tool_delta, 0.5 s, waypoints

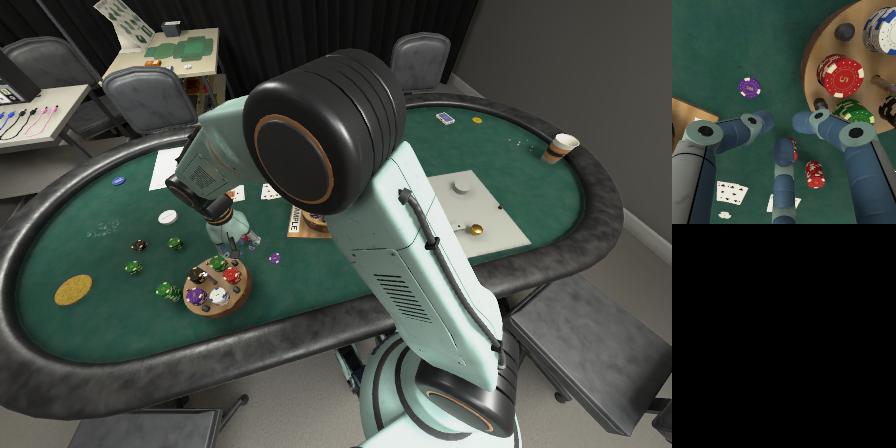R -261 556 301, 0 100 0, -100 0 4, 19, tips 0 -19 146, 15 8 146, -14 8 146. Base. Camera 1477, 0 83 56, 100 0 0

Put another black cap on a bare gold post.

R435307507501499499509t500497500i504503501m496503501 B500500500
